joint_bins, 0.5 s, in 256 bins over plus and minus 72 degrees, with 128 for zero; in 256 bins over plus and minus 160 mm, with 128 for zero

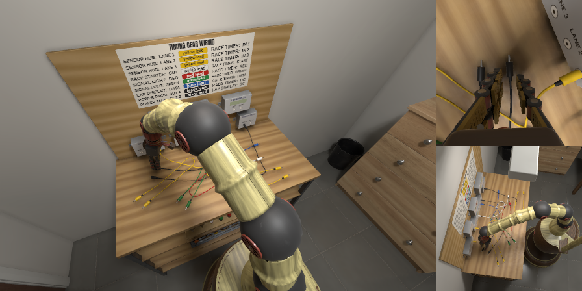R joints -20 22 27 78 10 46 -53, 653 259 49, 7 16 -98, 91 -41 0, 23. Torso joints 66. Base. Head -22 48. Camera 51 165 776, 62 -25 -74, -37 -93 0

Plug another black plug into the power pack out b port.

128 130 130 128 129 124 127 44 128 128 128 128 128 128
